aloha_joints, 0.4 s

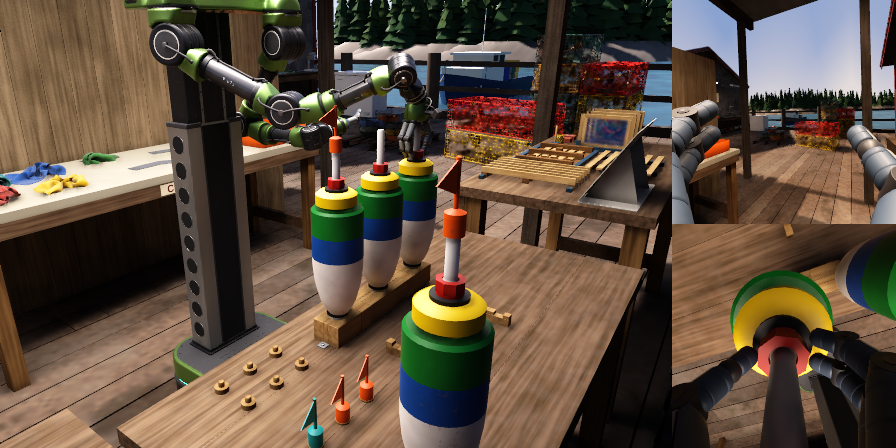R joints -25 55 59 31 -89 133, 694 120 421, 0 -1 -100, -20 -98 1, 42, tips 0 -31 145, 12 29 147, -12 28 147. L joints 0 -42 135 -102 -74 161, 176 441 470, -39 84 38, 88 46 -12, 108, tips 0 63 145, 12 -62 147, -12 -62 146. Torso joints 677. Base. Camera 1431 -1162 726, -59 73 -34, 78 63 -1
[-0.006, -0.737, 2.353, -1.783, -1.298, 2.802, 0.85, 0.000, 0.063, 0.145, 0.012, -0.062, 0.147, -0.012, -0.062, 0.146, -0.428, 0.969, 1.033, 0.535, -1.550, 2.318, 0.34, 0.000, -0.031, 0.145, 0.012, 0.029, 0.147, -0.012, 0.028, 0.147, 0.677, 0.000, 0.000, 0.000]

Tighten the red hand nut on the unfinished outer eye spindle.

[-0.006, -0.738, 2.355, -1.783, -1.299, 2.802, 0.86, 0.000, 0.064, 0.145, 0.012, -0.062, 0.146, -0.012, -0.062, 0.146, -0.408, 1.150, 0.664, 0.716, -1.778, 1.706, 0.26, 0.000, -0.029, 0.145, 0.012, 0.028, 0.147, -0.012, 0.027, 0.147, 0.677, 0.000, 0.000, 0.000]
